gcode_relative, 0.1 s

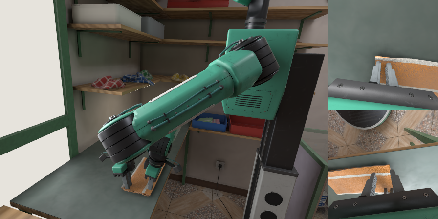R 373 210 865, 18 -14 -97, -2 99 -15, 34. L 488 209 821, -21 0 -98, 3 -100 -1, 12. Base. Camera 145 830 1387, 28 -92 -28, -95 -31 5

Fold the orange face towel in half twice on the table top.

T2 G91 G1 X0.9 Y0.2 Z-0.1
